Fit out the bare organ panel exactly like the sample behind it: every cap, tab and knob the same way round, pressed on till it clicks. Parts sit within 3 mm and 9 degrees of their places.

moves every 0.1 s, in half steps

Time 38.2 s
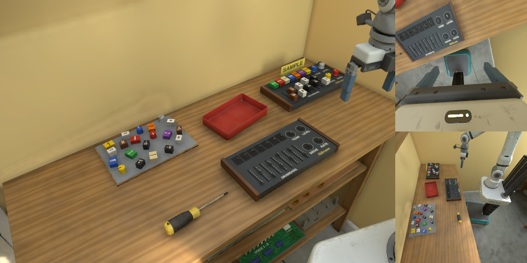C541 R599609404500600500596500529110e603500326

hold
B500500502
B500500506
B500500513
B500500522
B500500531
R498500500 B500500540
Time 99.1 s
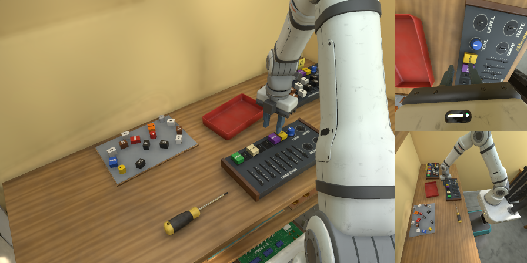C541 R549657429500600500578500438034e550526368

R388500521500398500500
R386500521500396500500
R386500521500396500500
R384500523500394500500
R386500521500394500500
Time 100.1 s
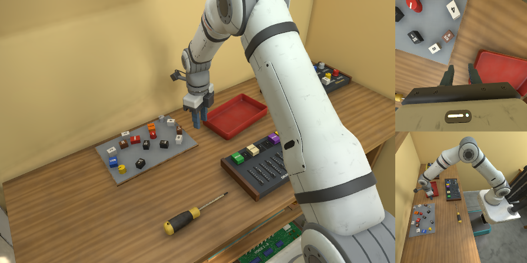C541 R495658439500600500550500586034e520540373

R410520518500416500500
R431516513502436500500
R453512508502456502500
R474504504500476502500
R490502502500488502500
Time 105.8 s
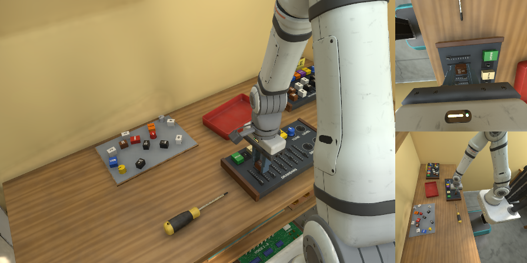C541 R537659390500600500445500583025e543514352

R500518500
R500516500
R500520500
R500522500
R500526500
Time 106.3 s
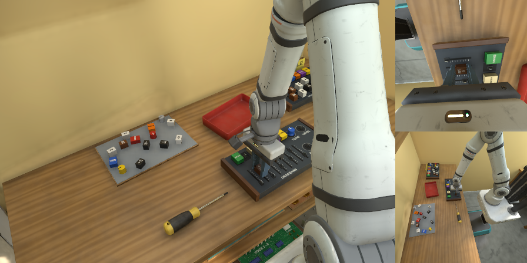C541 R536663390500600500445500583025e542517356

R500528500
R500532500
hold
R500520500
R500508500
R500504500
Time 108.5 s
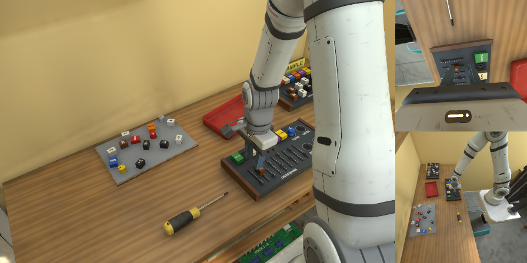C541 R530657394500600500451500587033e541514351

R406500564500530500500
R395500570500534502500
R391500571500534502500
R393500571500534502500
R393502571500536500500
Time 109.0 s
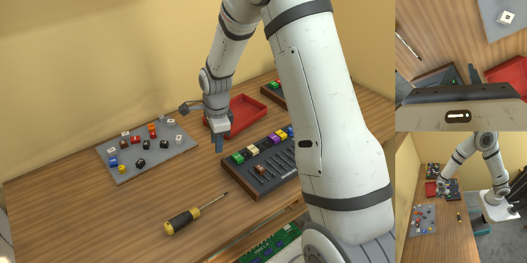C541 R504657412500600500478500598033e528522359

R395510570500536500500
R397516570500534502500
R404520566500532502500
R414520558500528502500
R434516543500522500500
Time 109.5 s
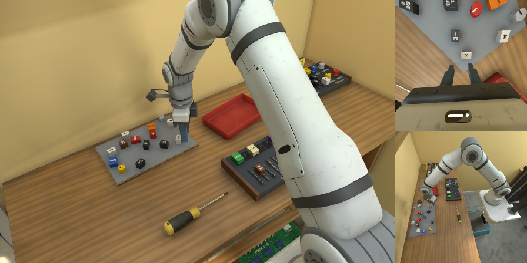C541 R482661427500600499503501600033e514536368

R455512530502514502500
R477506515502508502500
R491502506
hold
hold
hold
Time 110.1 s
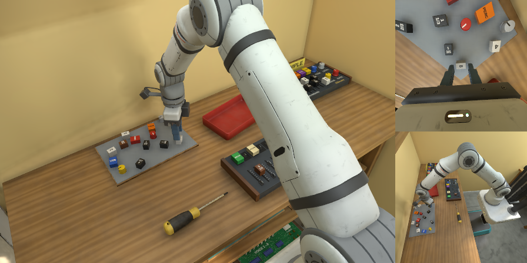C541 R476663431500600500510500599033e511541370

R502508500500502500500
R502518500
R502528500
R500528500
R500522500
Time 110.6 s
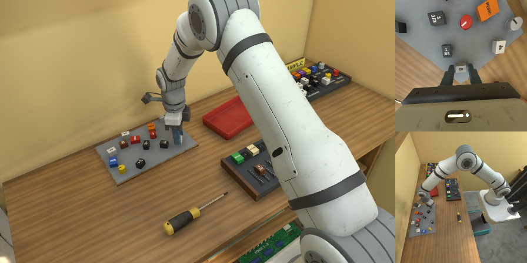C541 R476667431500600500511500599033e510543372

R500514500
R500508500
hold
hold
R500498500500500500467
hold
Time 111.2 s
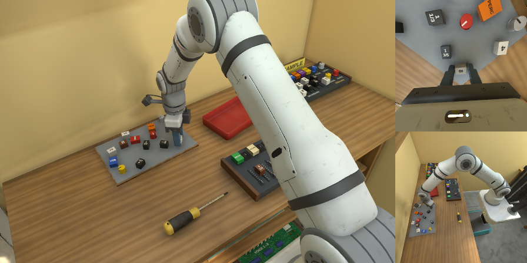C541 R476669431500600500511500599033e510545372

hold
hold
hold
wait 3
R500488500
R502472498
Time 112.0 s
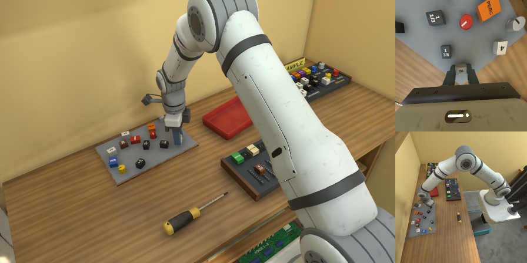C541 R476669431500600500511500599025e510544372

R510448492500498500500
R527434482500494500500
R558442465500484500500
R586462446500474500500
R606484432500468500500
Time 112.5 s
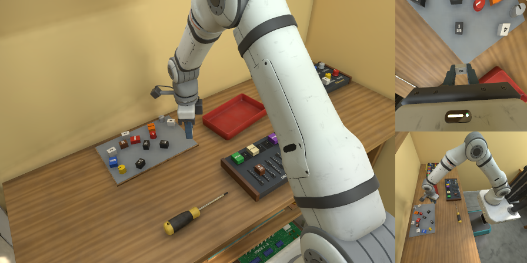C541 R489656423500600501498499600025e517531365

R613494428500468498500
R617500425500468498500
R617502427500466498500
R617502427500466498500
R617500427498466498500
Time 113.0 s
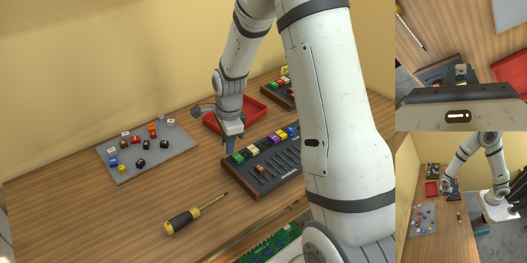C541 R518656404500600501470499595025e532519356

R615500428498468498500
R612500430500468498500
R599500437500470498500
R583500447500476500500
R557500463500484500500
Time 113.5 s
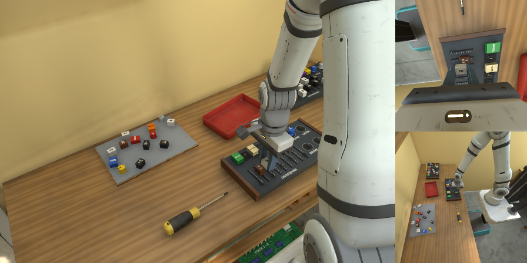C541 R541655390500600500449500586025e546512349

R536500478500490498500
R518500490500494498500
hold
hold
hold
hold
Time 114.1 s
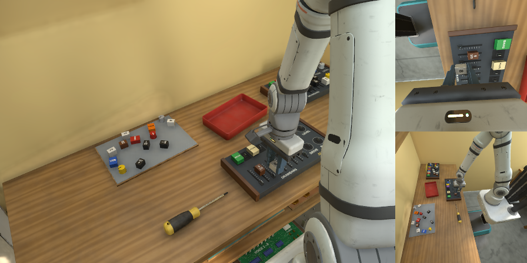C541 R546655386500600500445500583025e548511347

R500508500
R500516498
R500522500
R500522500
R500520500
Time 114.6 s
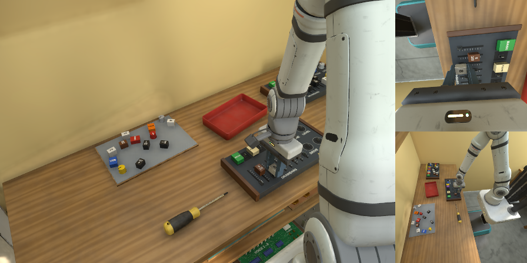C541 R546659386500600500445500583025e548513351

R500518500
R500518500
R500522500
R500524500
R500528500
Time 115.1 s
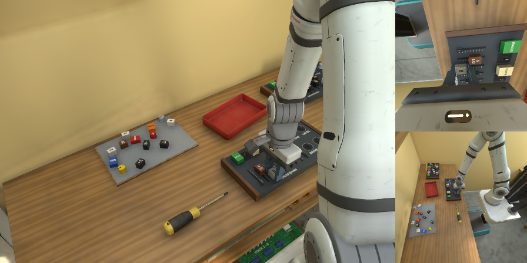C541 R546663386500600500445500583025e548516355

R500532500
hold
R500520500
R500508500
R500504500
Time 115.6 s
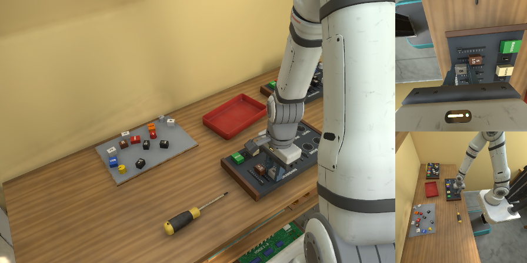C541 R546663386500600500445500583025e548516355

hold
hold
R500504500500498500510
R500504500500498500508
hold
hold
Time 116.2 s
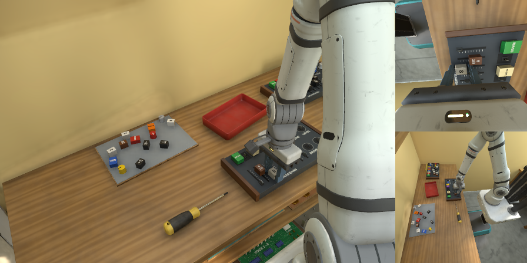C541 R546663386500600500444500583035e548516355

hold
hold
hold
hold
R502488500
R500476500
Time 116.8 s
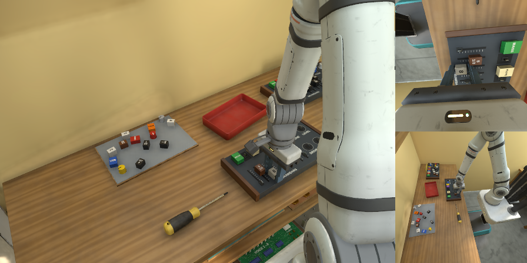C541 R546663386500600500444500583033e548516354

R500468500500502500500
R495470503500504500500
R480478519500518500500
R457490536500536500500
R429498559500558500500
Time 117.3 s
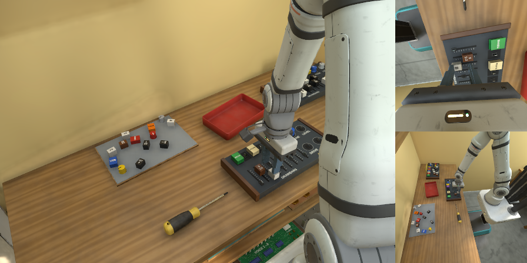C541 R543657389500600500451500587033e546513350

R409500577500574500500
R398500586500582500500
R399500588500584502500
R399498588500586502500
R399498588500586502500
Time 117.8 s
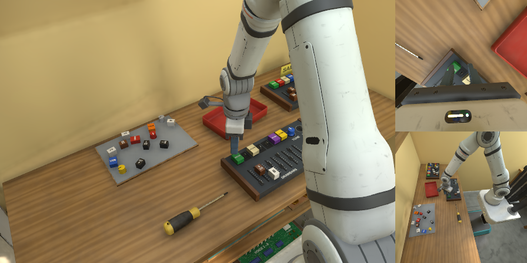C541 R518657410501600500521500598033e533521359

R396498586500586502500
R398500586500586502500
R398500586500586502500
R399504588500586502500
R399510588500584502500
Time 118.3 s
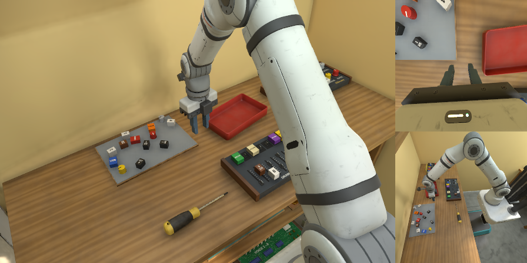C541 R495657430500600500577500564033e520535369

R400518585500584500500
R409520577500578500500
R419522569500568502500
R438516553502552502500
R457512538502536502500
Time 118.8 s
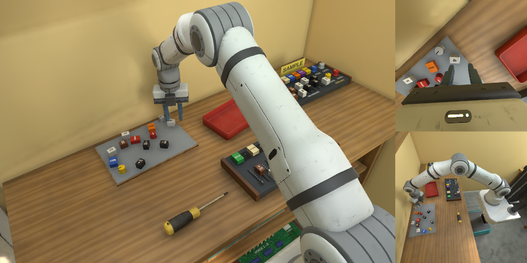C541 R471662451500600499600500500033e509556379

R478506521502520502500
R492502510500508502500
R498500502500502500500
hold
hold
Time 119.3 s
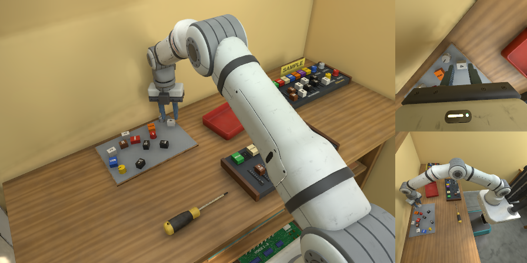C541 R468663453500600500600500491033e507561381

hold
hold
R502508498
R501518496500498500500
R501526496
R500528498
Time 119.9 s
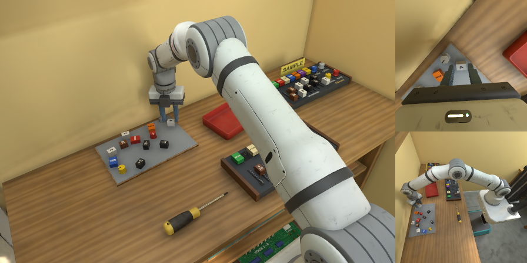C541 R468666453500600500600500491033e507562381

R500522500
R500514500
R500506500
hold
hold
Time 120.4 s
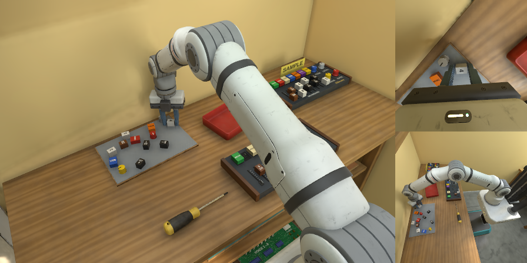C541 R468669453500600500600500491033e507564382

R502500500500500500467
hold
hold
hold
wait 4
R500486500
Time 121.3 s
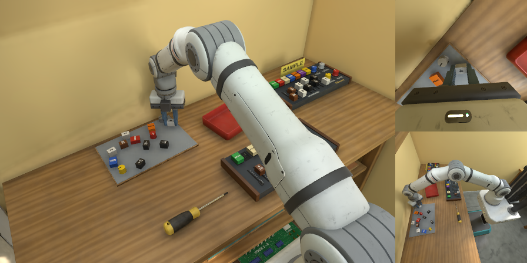C541 R468670453500600500600500491025e507564382

R502470500
R510448492500492500500
R525436482500480500500
R553442462500456500500
R581460441500434500500
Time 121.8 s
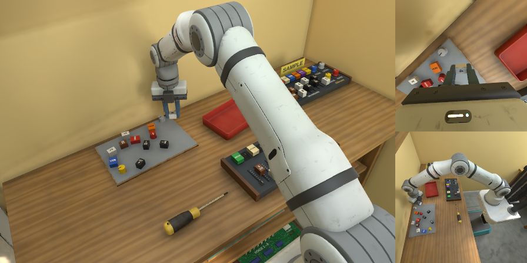C541 R473658450500600500600500506025e511552378

R603482426500416500500
R610492423500410500500
R612500422500408498500
R612500422500408498500
R609502421500406498500
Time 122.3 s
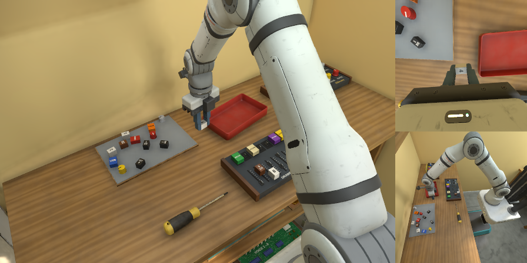C541 R499656431500600500568500573025e524531368

R609500421500406498500
R611502420500406498500
R612500422500408498500
R610500423500408498500
R604500426500410498500
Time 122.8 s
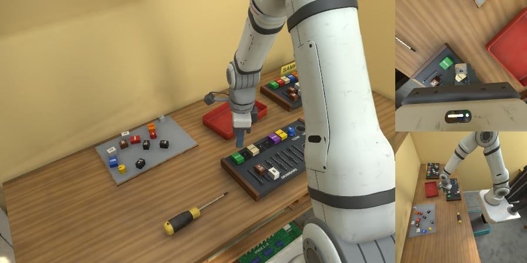C541 R527656411500600500495500600025e538519359

R594500432500420498500
R580500444500434498500
R557500461500452498500
R534500476500468500500
R516502488500484500500
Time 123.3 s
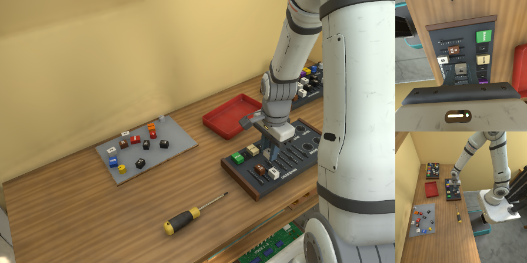C541 R544656398500600500447500585025e548515353

hold
hold
hold
hold
R500506500
R502514500
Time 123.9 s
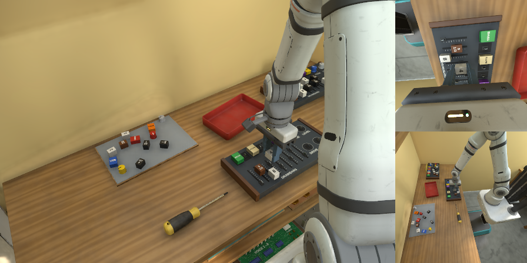C541 R545656398500600500445500583025e548515353

R502522500
R500524500
R500520500
R500516502
R500518500
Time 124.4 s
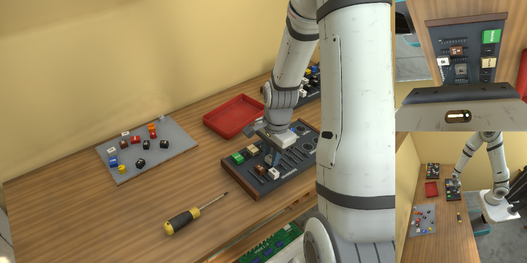C541 R545661398500600500445500583025e548518357

R500522500
R500526500
R500528500
R500532500
R500530500
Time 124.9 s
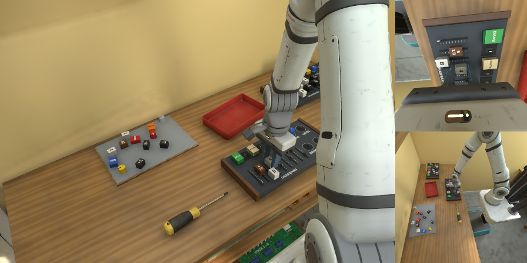C541 R545663398500600500445499583025e548519359

R500520500
R500508500
R500504500
hold
hold
R500504500500500500510
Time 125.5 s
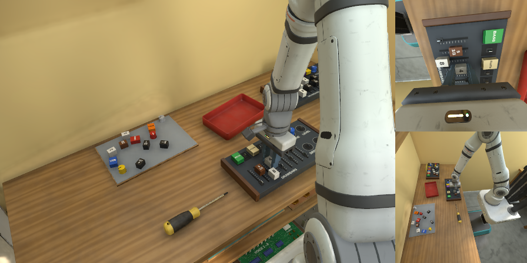C541 R545663398500600500445500583025e548519359

R500504500500500500508
hold
hold
hold
hold
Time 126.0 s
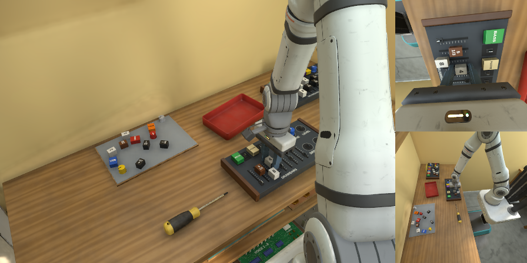C541 R545664398500600500445500583033e548519359

hold
hold
R500488500
R500476500
R496466499500502500500
R487466499500504500500
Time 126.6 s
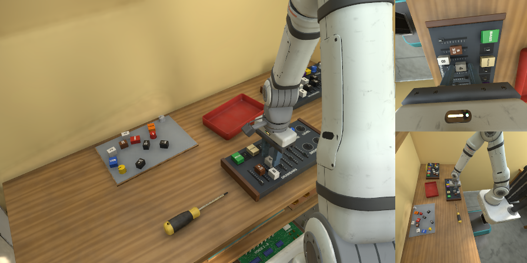C541 R544659398500600500445500584033e548517356

R460478503500512500500
R428490506500522500500
R399500508500532500500
R385500509500536500500
R379500508498538500500
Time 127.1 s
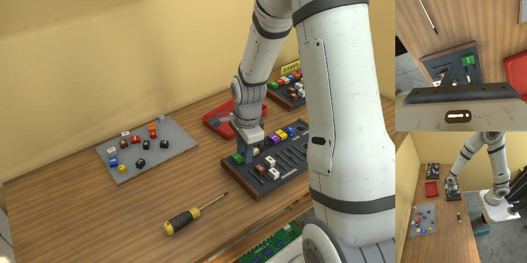C541 R526657399501600500463500593033e538516354

R377498509500538502500
R377500507500538502500
R379500508500538502500
R379500508498538502500
R377500509500538502500
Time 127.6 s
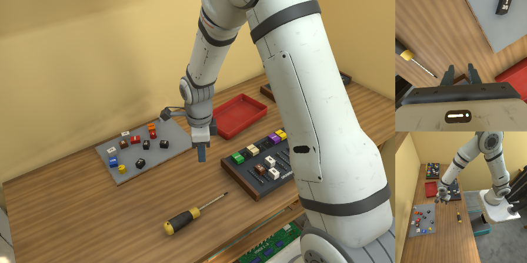C541 R493657402500600500498500600033e521521354

R377500509500538502500
R379502506500538500500
R379510508498538500500
R381516508500538502500
R389520508500534502500
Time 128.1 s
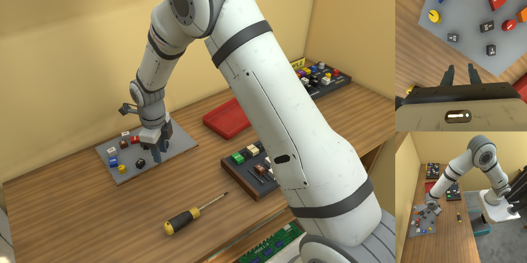C541 R462659404501600500530500595033e505530355

R403520507500530502500
R428516506500522502500
R450512505500516502500
R474504502
R490502500500504500500
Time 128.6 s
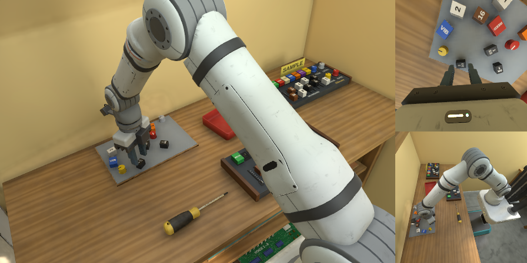C541 R448662405500600500544500590033e496538356

R498500500
hold
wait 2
R502508500
R502518500500502500500
R500528500
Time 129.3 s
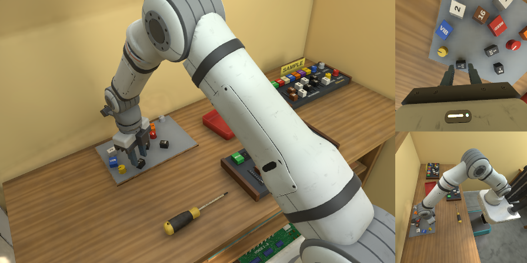C541 R448664405500600500545500589033e495539357

R500528500
R500522500
R500514498
hold
R500502500
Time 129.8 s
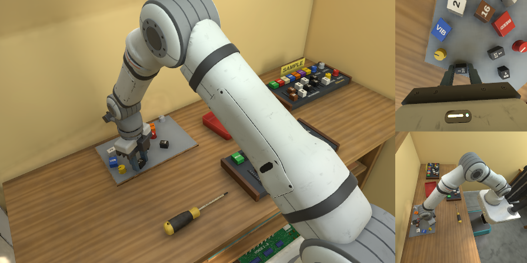C541 R448669404501600500545500589033e494542358

hold
R500500500500500500467
hold
hold
hold
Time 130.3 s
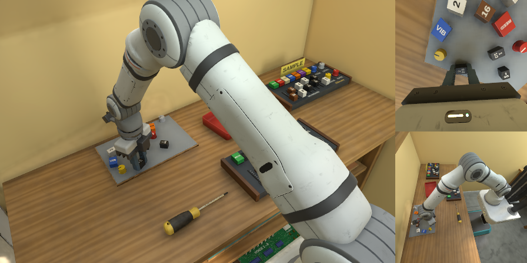C541 R448669405501600500545500589026e493542358

hold
hold
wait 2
R500486500
R502470500
R514448499500506502500
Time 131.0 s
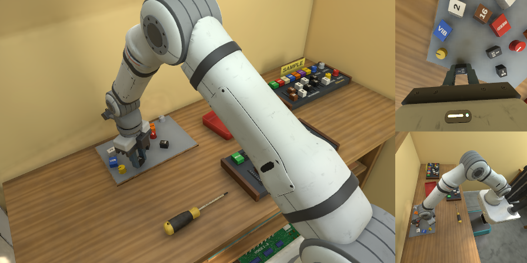C541 R448665405500600500545500589025e494541358

R532438495500516500500
R564444494500536500500
R596464491498556500500
R621484490498568500500
R631494490500572498500
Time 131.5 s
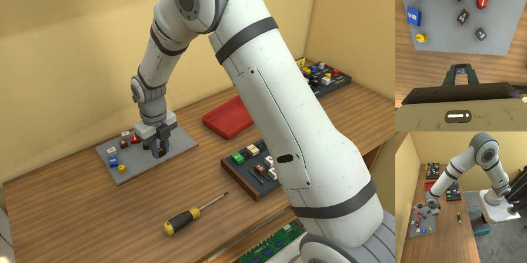C541 R466656403499600500573501568025e507528354

R632500487500574498500
R630502488500576498500
R631500490500576500500
R631500490500574500500
R632500487500574500500
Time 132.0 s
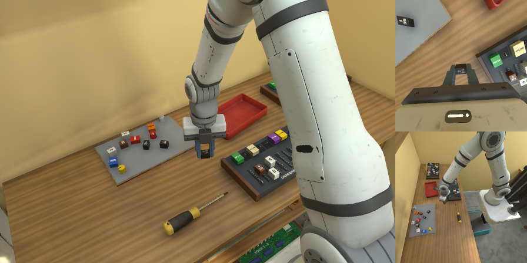C541 R502656400499600500600501503025e523519353

R632500487500574498500
R631500490500574498500
R631500490500574498500
R631500490500574498500
R627500490500572500500
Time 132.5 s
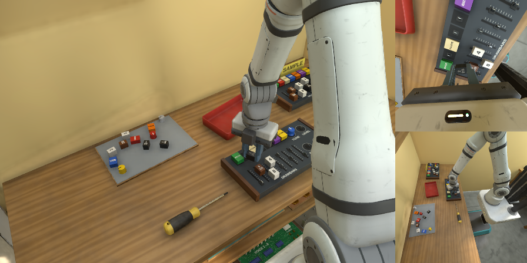C541 R534656397500600500582500442025e541515352

R611500492500564500500
R592500492500552498500
R567500496500536498500
R542500497500524498500
R520500500
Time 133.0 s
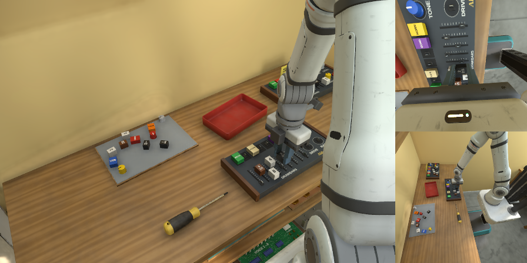C541 R553656395500600500556500417025e552514352

R506500501500504500500
hold
hold
hold
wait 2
R502506500
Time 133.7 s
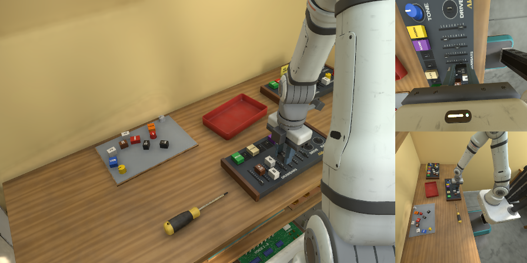C541 R553656395500600500555500417025e552514352

R502514500
R502522500
R500522500
R500520500
R500518500
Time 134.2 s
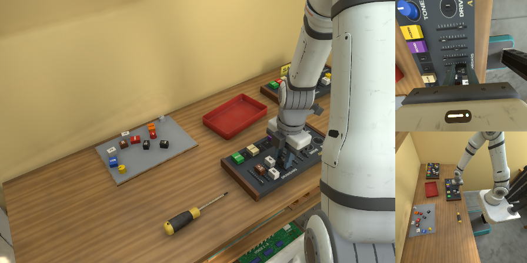C541 R553660395500600500555500417025e553516356

R500518500
R500522500
R500526500
R500528500
R500532500
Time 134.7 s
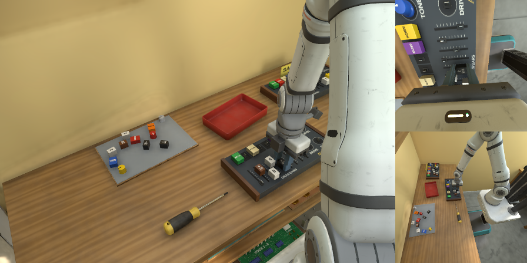C541 R553663395500600500555500417025e553518358

hold
R500520500
R500508500
R500506500
R500504500
